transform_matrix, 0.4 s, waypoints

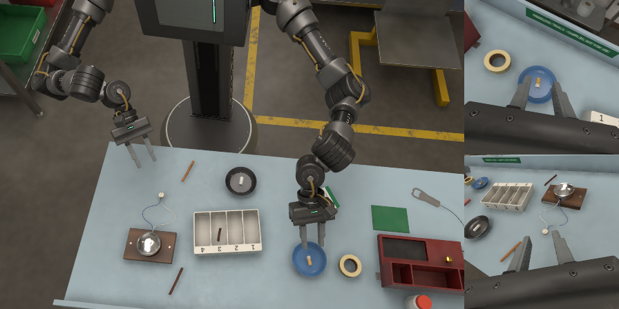R 584 -55 992, 66 49 -57, 59 -81 0, 36. L 748 449 976, 67 22 -71, 31 -95 0, 36. Camera 1006 248 1946, -45 -5 -89, -15 99 2
right matrix: 0.463 0.592 0.660 0.584 0.337 -0.806 0.487 -0.055 0.820 -0.003 -0.573 0.992; gripper: 0.036
left matrix: 0.671 0.311 0.673 0.748 0.221 -0.950 0.218 0.449 0.708 0.003 -0.706 0.976; gripper: 0.036

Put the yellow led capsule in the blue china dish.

right matrix: 0.464 0.591 0.660 0.584 0.337 -0.806 0.486 -0.055 0.820 -0.003 -0.573 0.993
left matrix: 0.611 0.315 0.726 0.729 0.208 -0.949 0.237 0.442 0.764 0.006 -0.645 1.004; gripper: 0.035
